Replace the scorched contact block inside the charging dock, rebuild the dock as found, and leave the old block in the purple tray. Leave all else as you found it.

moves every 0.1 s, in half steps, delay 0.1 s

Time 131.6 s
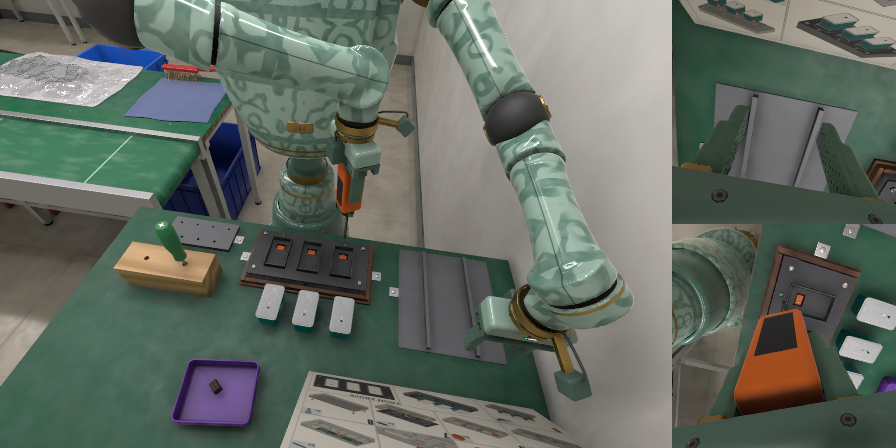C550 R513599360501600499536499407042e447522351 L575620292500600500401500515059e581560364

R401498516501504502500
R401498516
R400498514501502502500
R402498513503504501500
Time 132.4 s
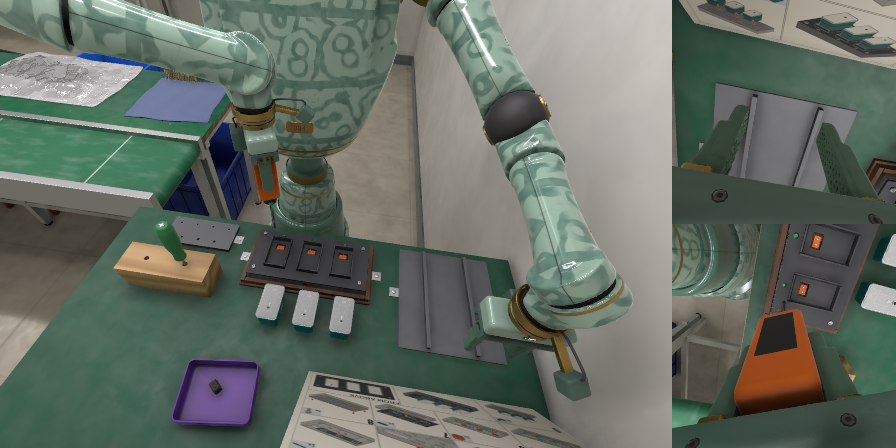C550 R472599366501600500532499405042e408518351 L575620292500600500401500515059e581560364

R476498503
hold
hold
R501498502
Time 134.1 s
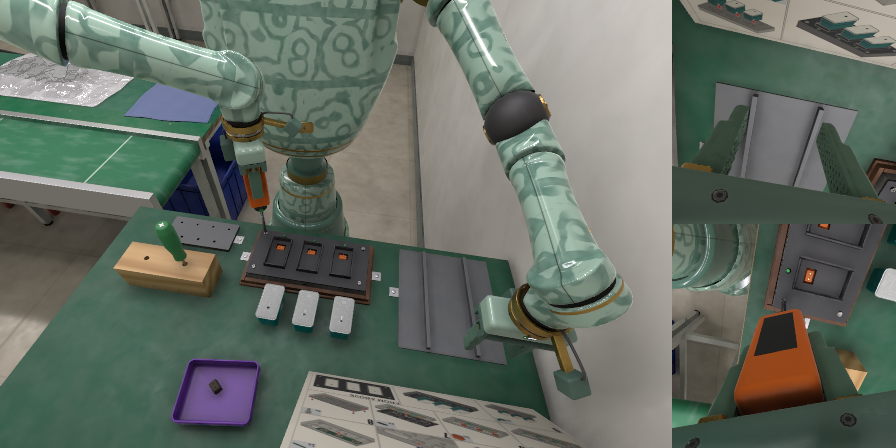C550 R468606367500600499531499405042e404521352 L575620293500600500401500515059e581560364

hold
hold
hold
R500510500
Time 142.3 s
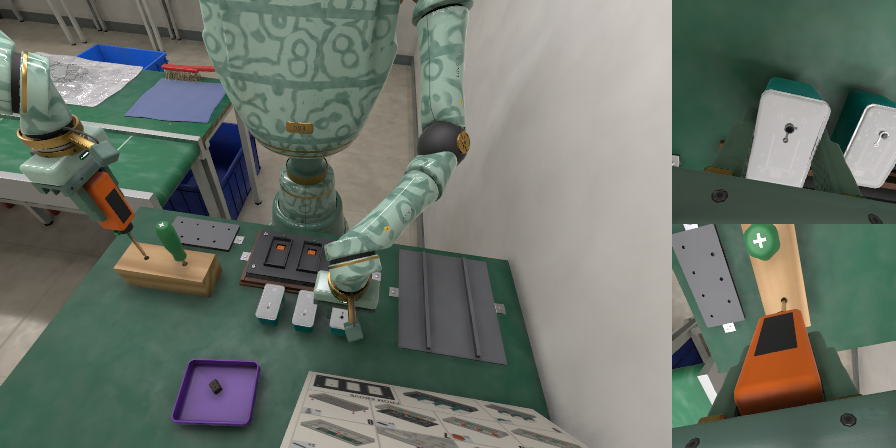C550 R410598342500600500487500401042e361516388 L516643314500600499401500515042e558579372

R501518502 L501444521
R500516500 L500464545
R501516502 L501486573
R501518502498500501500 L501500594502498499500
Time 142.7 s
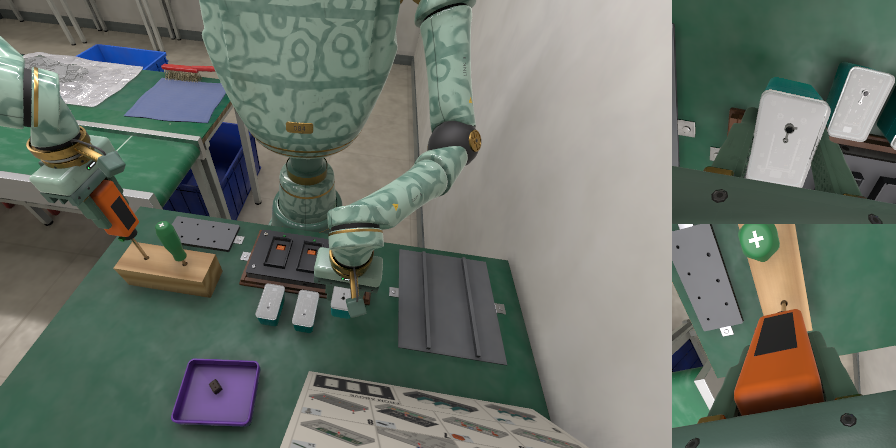C550 R410603342500600500487500401042e361518386 L516633321500600499401500515042e564579374

R501522502 L499506603
R501526502 L499508598
R500528500 L500508578
R498528501 L500506552
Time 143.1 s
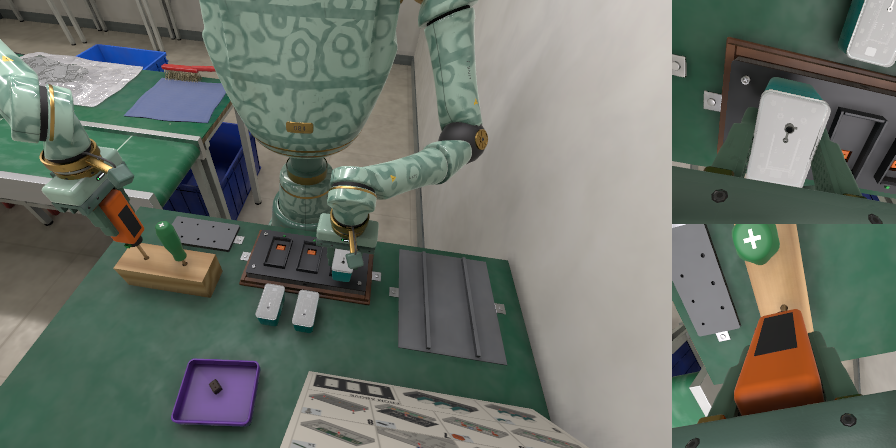C550 R410608342500600499487499401042e362520385 L516635342500600499401501515042e573584384

R501526502 L499502529501498502500
R501524502
R501512502
L500500500
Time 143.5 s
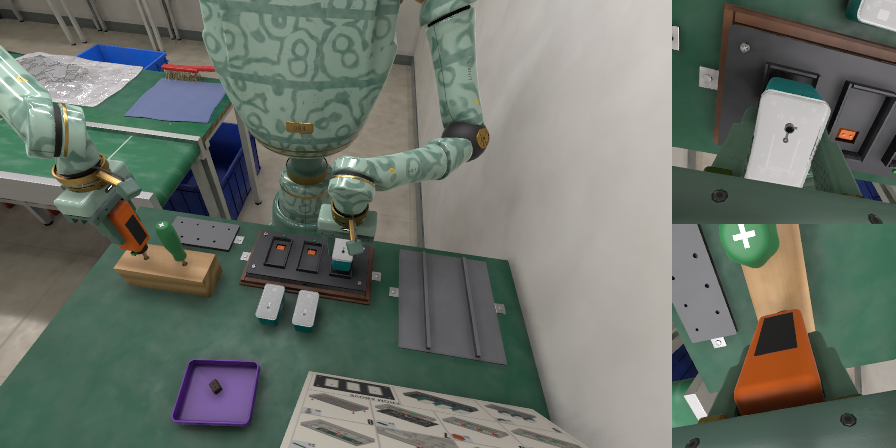C550 R410615342500600499487499401042e363523383 L516635347500600500401500514042e575585388

hold
hold
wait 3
L500508500500502500500
L502516499
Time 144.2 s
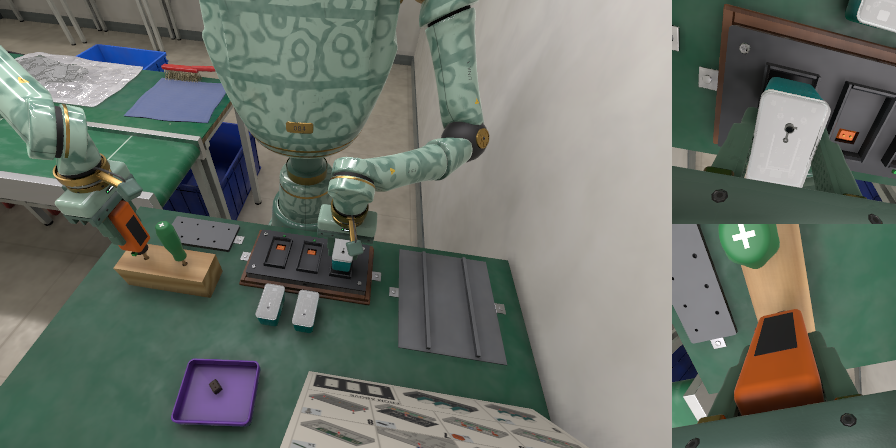C550 R411615342500600499487499401042e363523383 L516635346500600500401500514042e575585388

L500516500500502500500
L501514502
L501516502
L501514502
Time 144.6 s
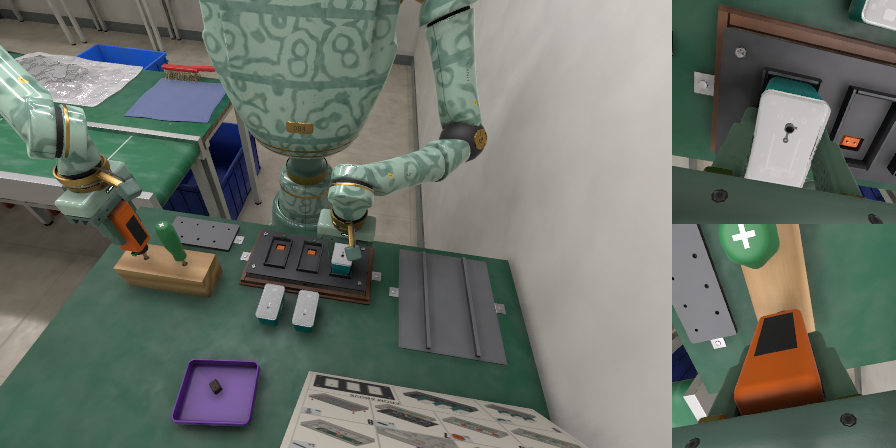C550 R411615342500600499487499401042e363523383 L516639346500600500401500515042e575586389

L498506501
hold
hold
R500500500502500499533 L501504502500500500518
hold
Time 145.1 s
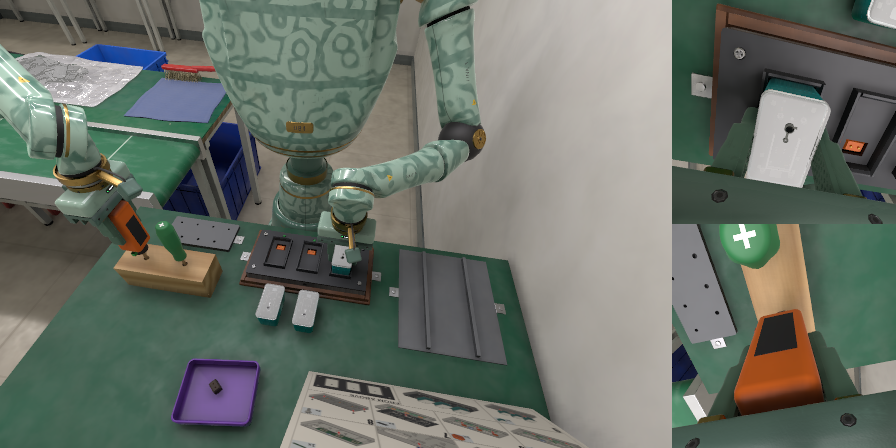C550 R411614342500600499487499401042e363523383 L516640346500600500401500515042e574586389

hold
hold
R499490503 L500488500
R499474503 L500466500
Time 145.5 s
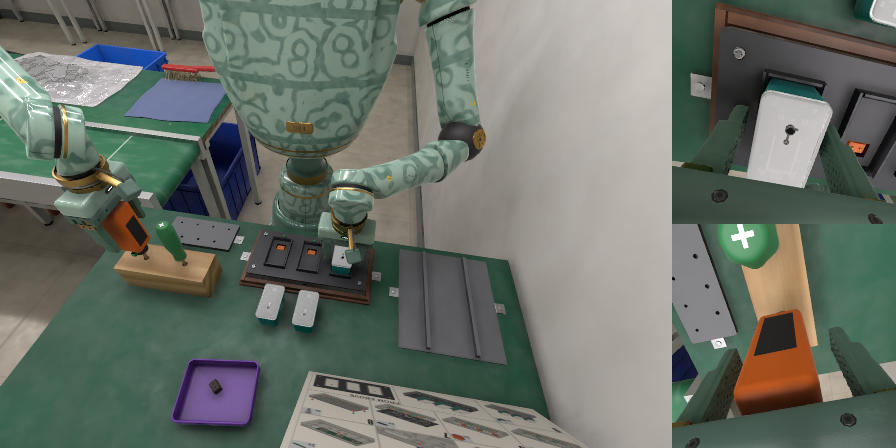C550 R411615342500600499487500401075e363523383 L516641346500600500401500515060e574587389

R500452500 L499448498
R500430500 L498442497
R502418499 L489448483
R500418500 L474462460
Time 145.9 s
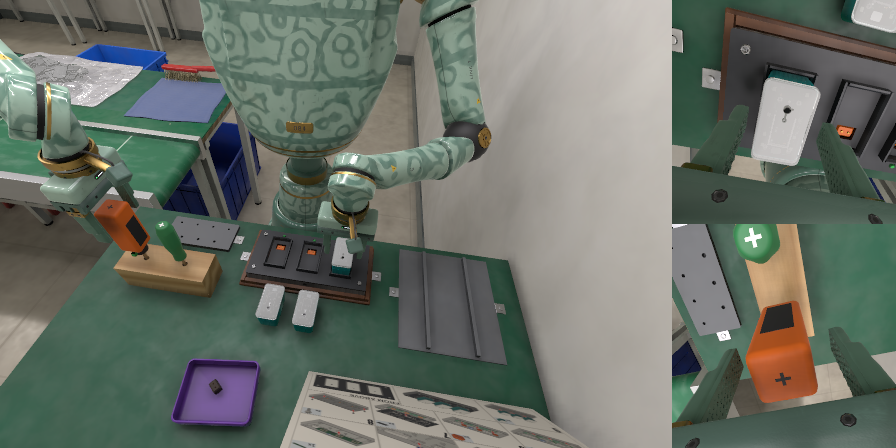C550 R410605342500600499487499401075e361519386 L516631346500600499401500515060e576584386

R499432498e498470511 L459478436
R499450498e500474504 L447490420
R500470500 L445500414
R501486502 L445504414
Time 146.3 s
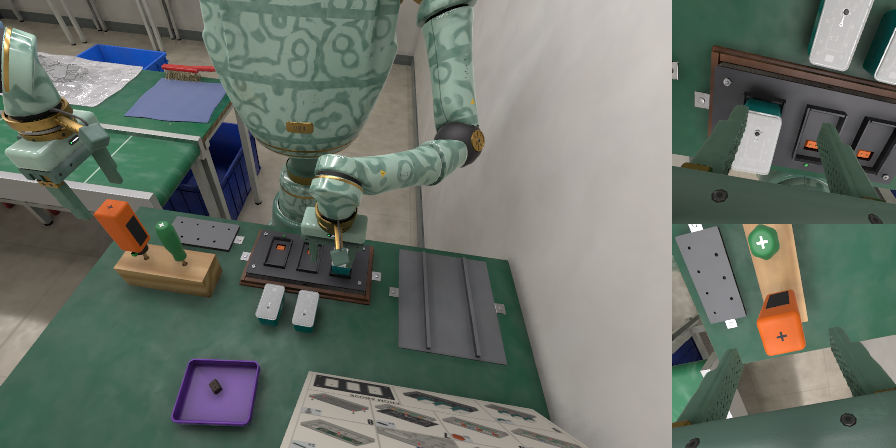C550 R410590342500600499487499401075e360513389 L508626333500600500401500515060e565580376

L456514431
L470528453
L484538475
L495542492
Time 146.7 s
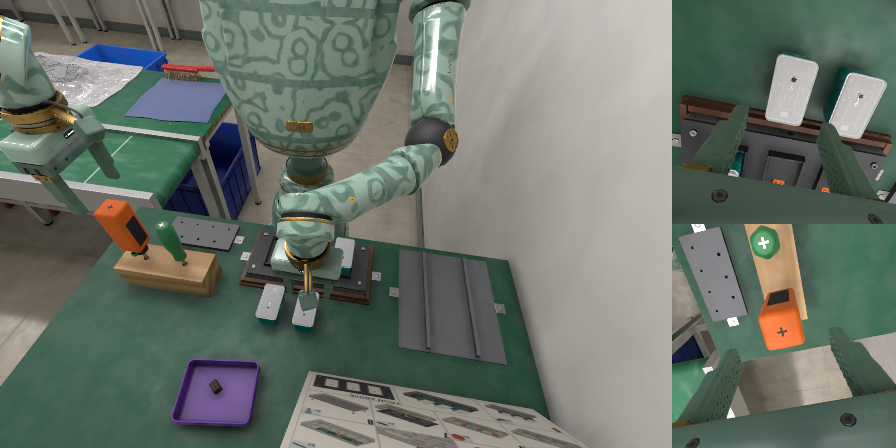C550 R410589342500600500487500401075e360512390 L498629318500600501401500515060e550576369

L500534500497500499500
hold
hold
hold
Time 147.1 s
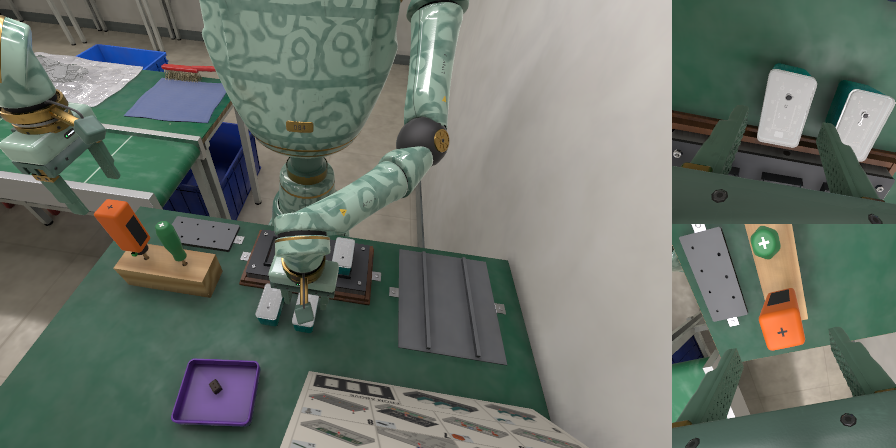C550 R410588342500600500487500401075e360512390 L497636317501600500401501515060e547576369

hold
hold
L500516500
L500534500
L498546501
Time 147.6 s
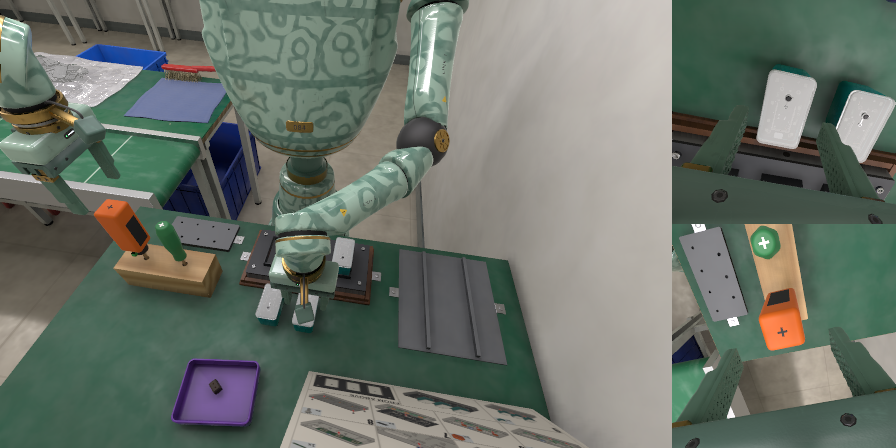C550 R410588342500600500487500401075e360512390 L497637317500600500401500515060e547576370

L498550501
L500542500
L500530500
L500516500
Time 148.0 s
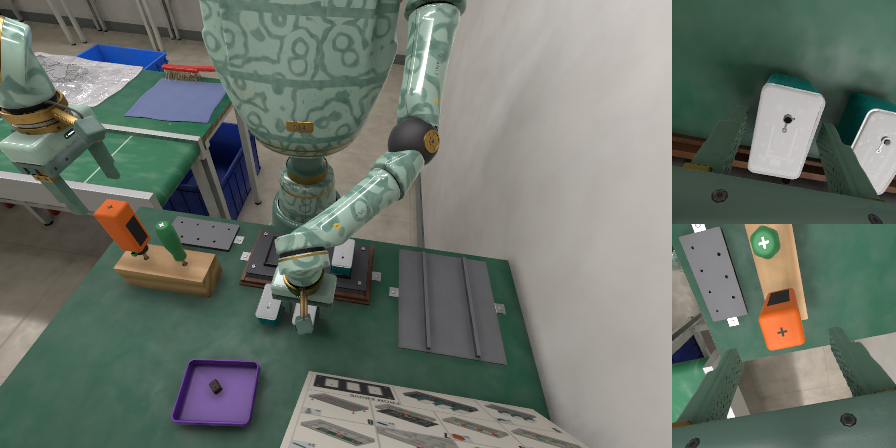C550 R410589342500600500487500401075e360512389 L497647317500600500401500515060e543577371

hold
hold
L501498502500500500460
L501500502500500500460
L500500500500500500460
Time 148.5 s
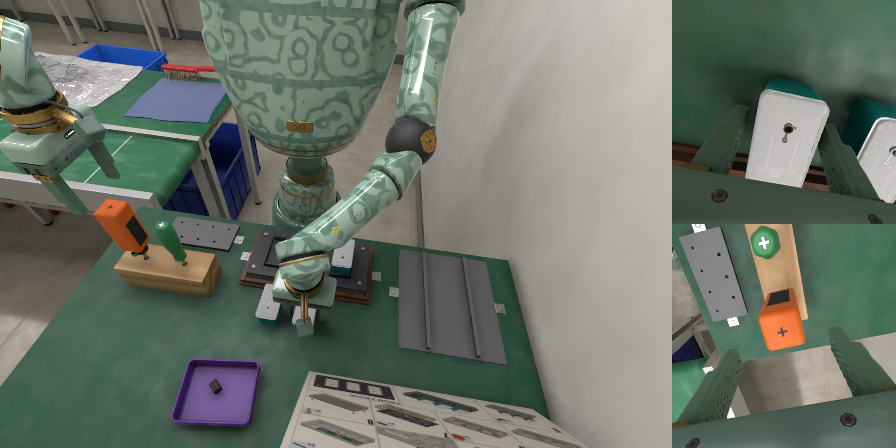C550 R410588342500600500487500401075e360512390 L497649317500600500401500515060e542577371

L500500500500500500490
L500500500500500500490
L500500500500500500490
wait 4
L500478500
L500454500
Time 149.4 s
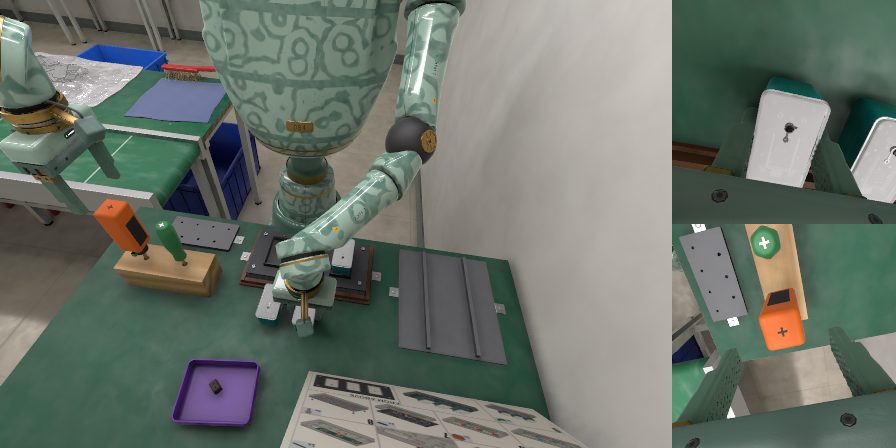C550 R410588342500600500487500401075e360512390 L497649317500600500401500515042e542577371

L500438500
L502432503
L501444521
L501464542
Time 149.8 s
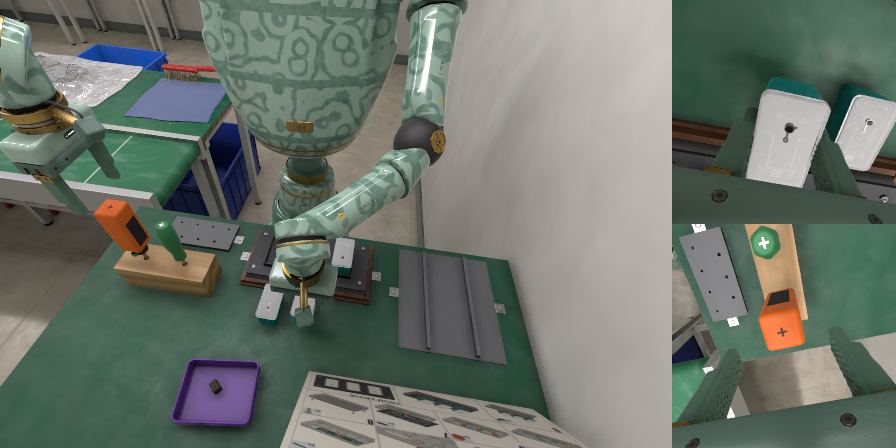C550 R410588342500600500487500401075e360512390 L497637317500600499401500515042e547577370

L500486571
L501502594502498499500
L500508604e541536545
L500510597
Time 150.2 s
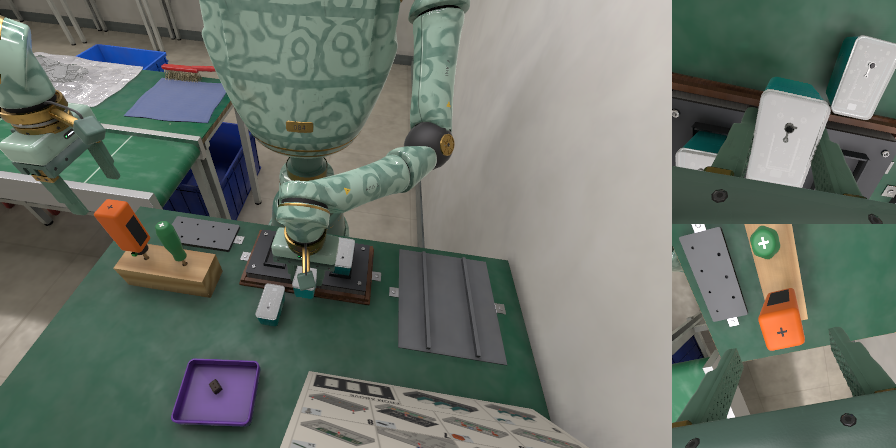C550 R410589342500600500487500401075e360512390 L497633331500600499401500515042e554583377

L501510575503500501500
L499506555
L501504531
hold
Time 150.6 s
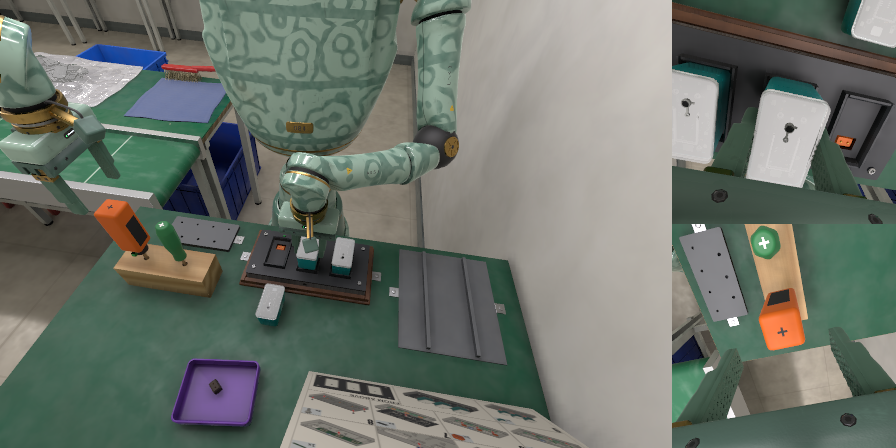C550 R410588342500600500487500401075e360513390 L497635348500600499401500514042e560587384

hold
hold
hold
L502506499
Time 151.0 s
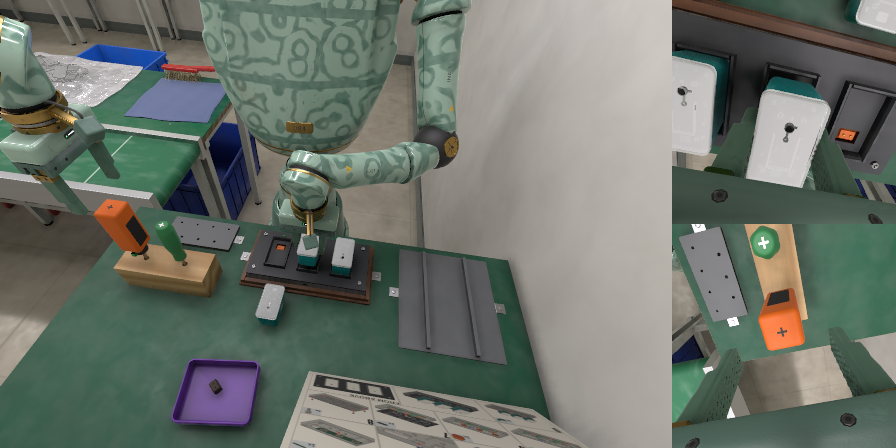C550 R410589342500600500487500401075e360513390 L497635349500600500401500514042e560588384

L502514499500502500500
L500518500
L500516500
L501514502
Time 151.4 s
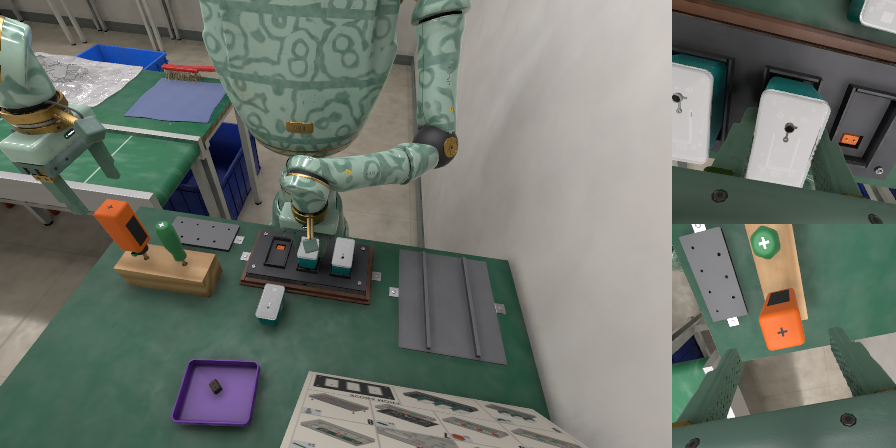C550 R410588342500600500487500401075e360513390 L498638349500600500401500515042e560588385

L501514502
hold
hold
hold
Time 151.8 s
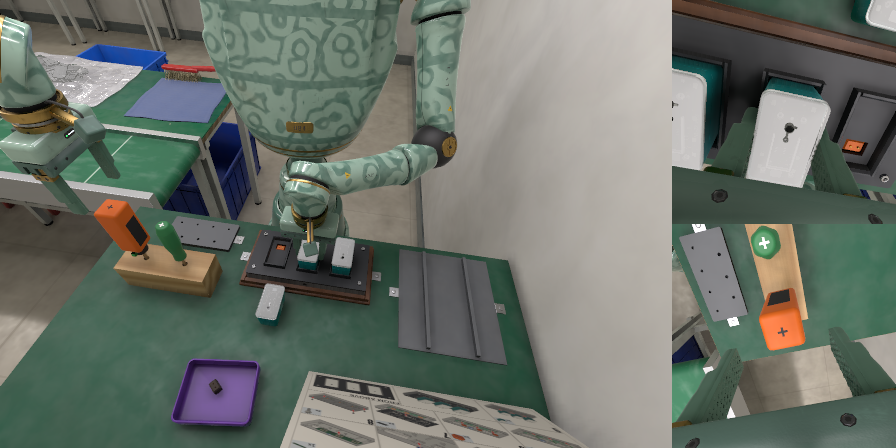C550 R410588342500600500487500401075e360513390 L498640349500600500401500515042e559588386

L500504500500500500518
hold
hold
hold
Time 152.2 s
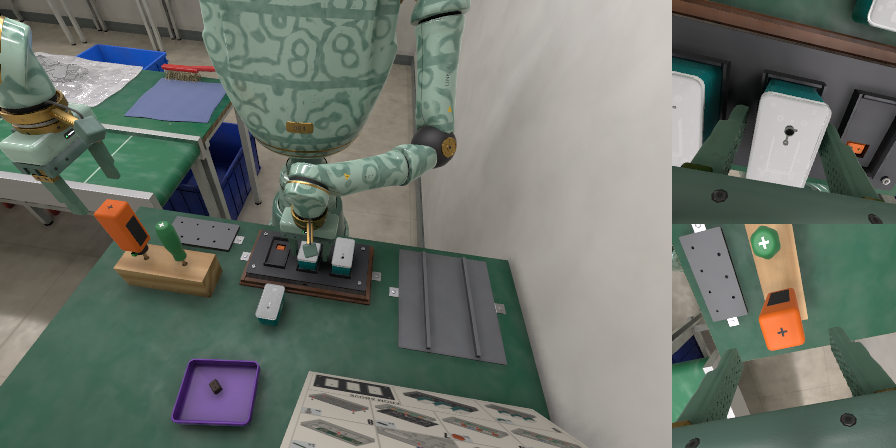C550 R410589342500600500487500401075e360513390 L498641349501600500401500515060e559589386

L501486502
L501466502
L499450498
L498442497
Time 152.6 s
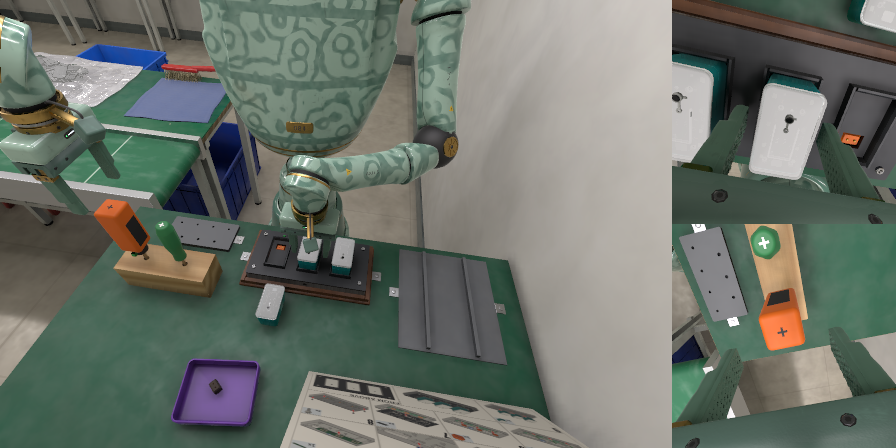C550 R410588342500600500487500401075e360513390 L498636349500600500401500515060e560588385

L489448483
L474464460
L459478436
L449490421
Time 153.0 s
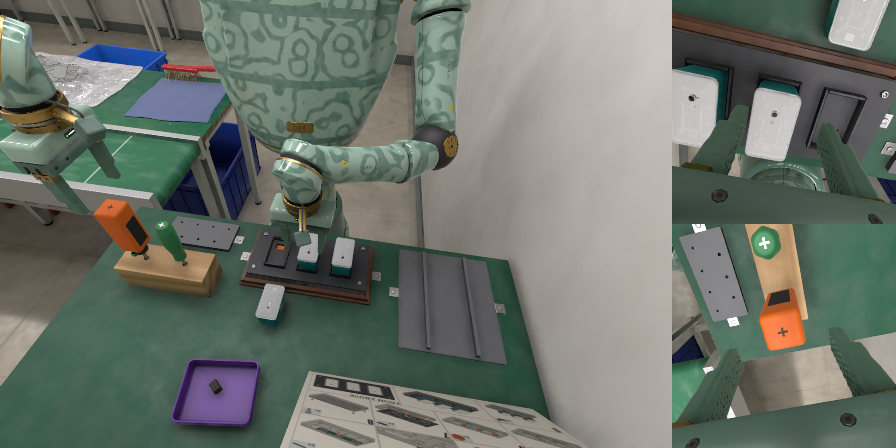C550 R411588342500600500487500401075e360513390 L494627343500600500401500515060e557585379

L445498417
L443504415
L455514429
L471528454
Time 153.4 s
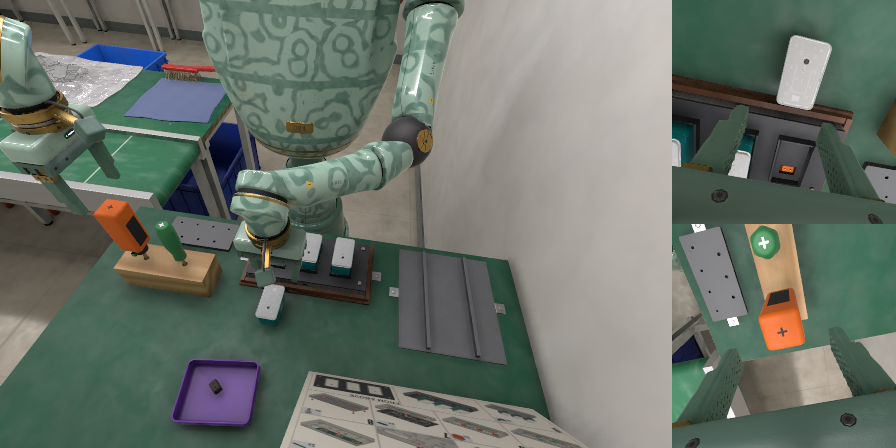C550 R410588342500600500487500401075e360513390 L482627325501600501401501515060e540576370

L484538475
L494542490
L501532497
L503516501
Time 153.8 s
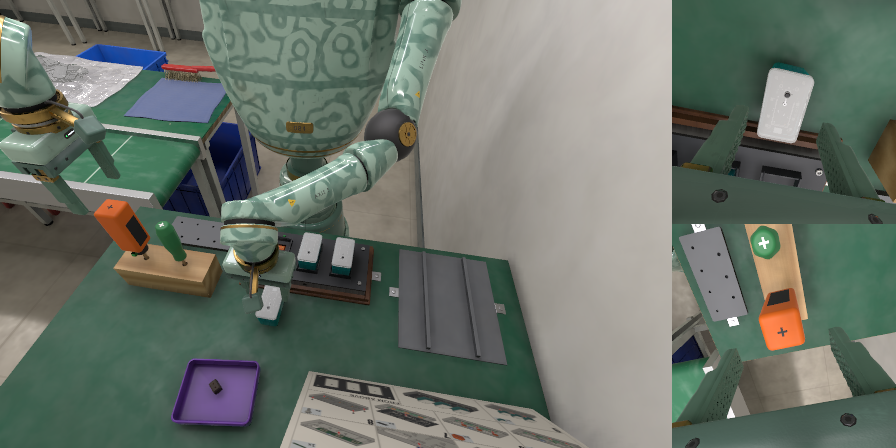C550 R410588342500600500487500401075e360513390 L479635320500600501401500515060e532572368

hold
hold
hold
hold
L498518501
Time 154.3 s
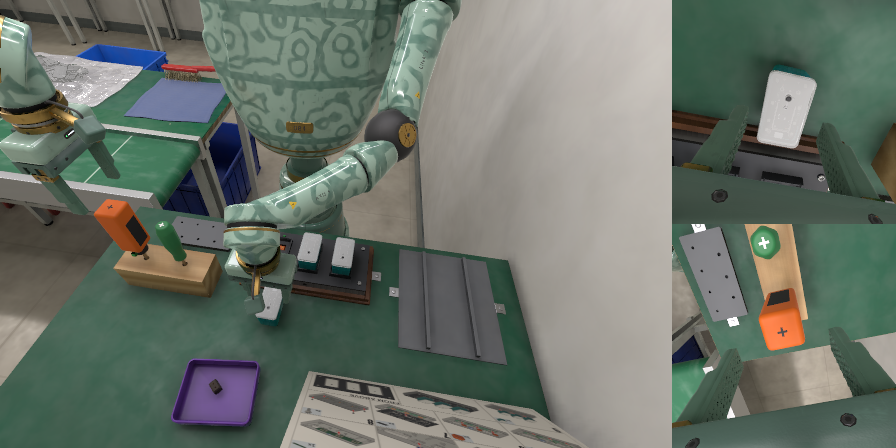C550 R410588342500600500487500401075e360513390 L479636320500600500401500515060e532573369

L498534501
L499546503
L499550503
L501542502
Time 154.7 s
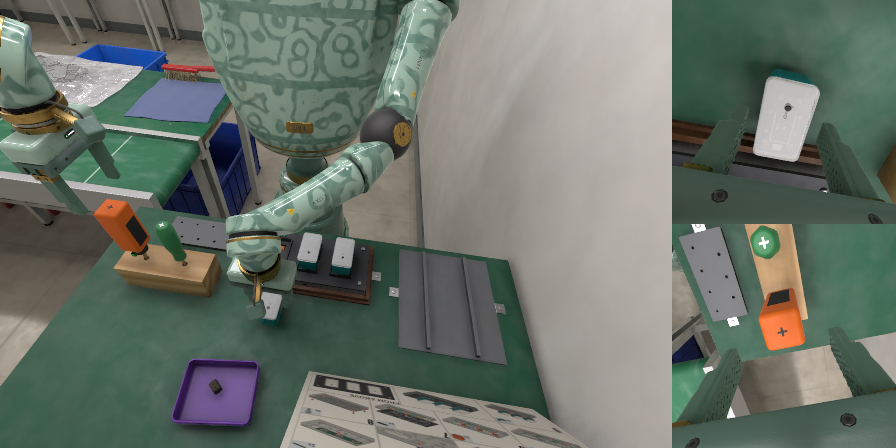C550 R410589342500600500487500401075e360513390 L479642320500600501401500515060e529573369

L500530500
L500516500
hold
hold
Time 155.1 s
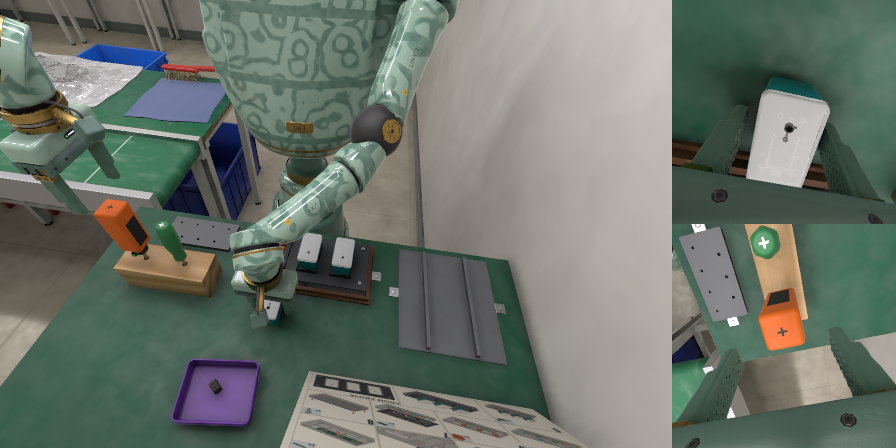C550 R410588342500600500487500401075e360513390 L479650320500600501401500515060e525572370

hold
hold
L501500502500500500460
L501500502500500500460
L500500500498500501460
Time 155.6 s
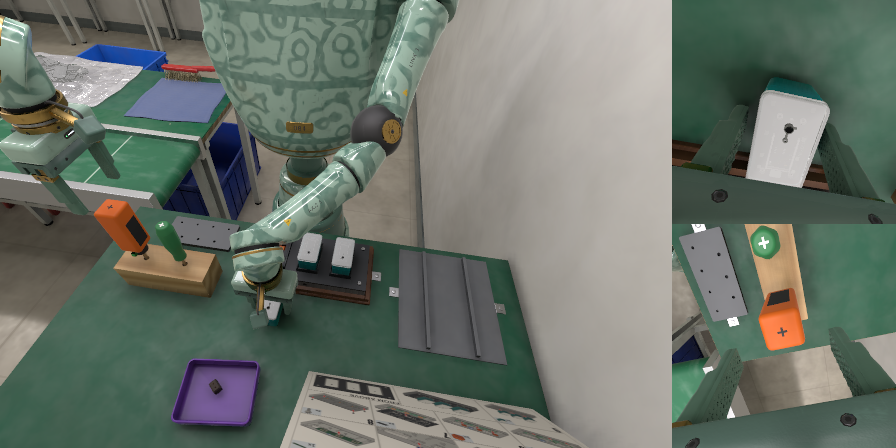C550 R410589342500600500487500401075e360513390 L479650320500600500401500515055e526572370

L500498500498500501490
L500500500500500500490
L500500500500500500490
hold
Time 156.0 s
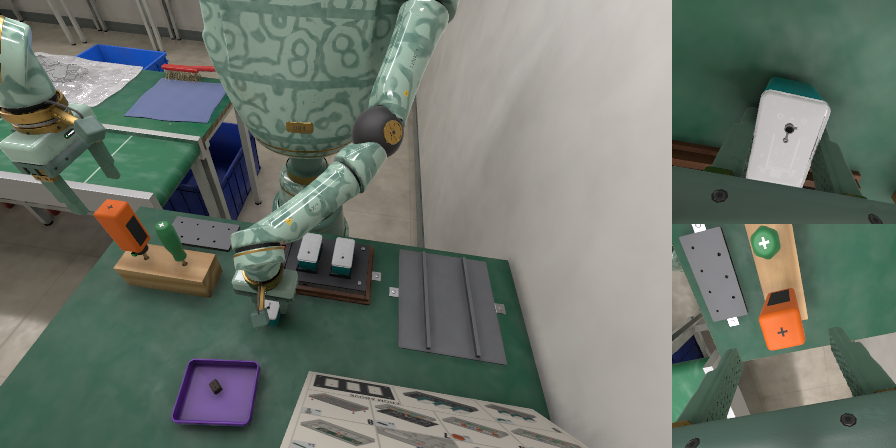C550 R410588342500600500487500401075e360513390 L479650320500600500401500515042e526573370

hold
hold
hold
L500478500
L500454500
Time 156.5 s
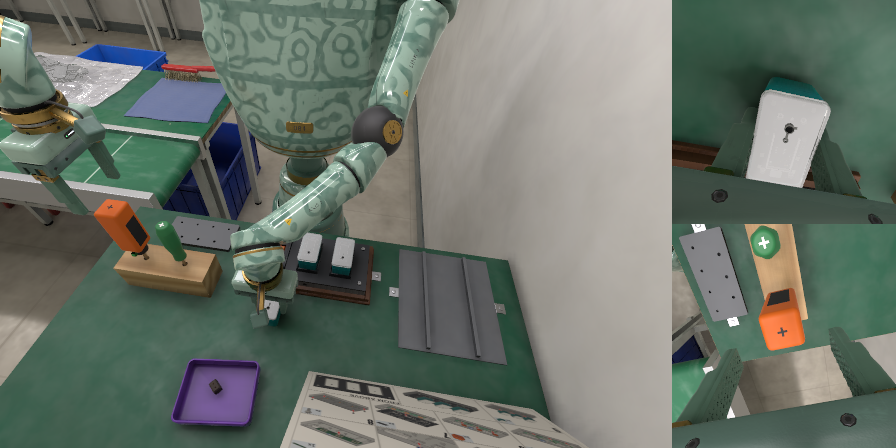C550 R410589342500600500487500401075e360513390 L479649320500600500401500515042e526573370

L501436502
L500432504
L500444519
L500464540
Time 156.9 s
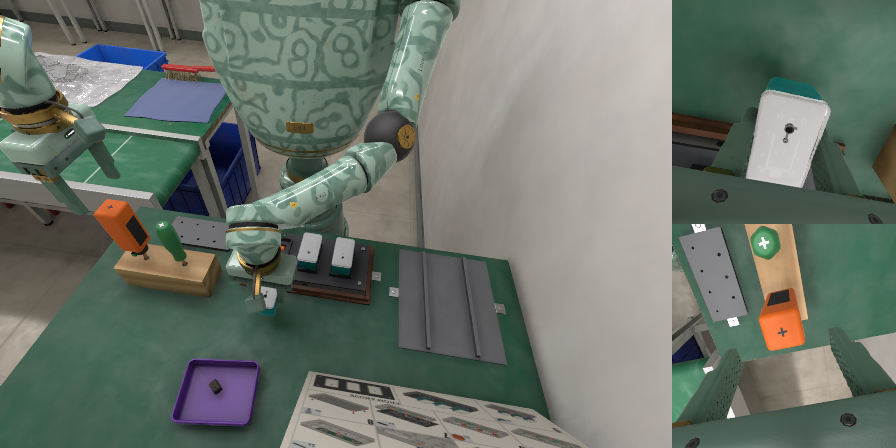C550 R410588342500600500487500401075e360513390 L479636321499600499401500515042e532574370

L499484569502498499500
L502500592e534542538
L500508600e533540541
L500510597
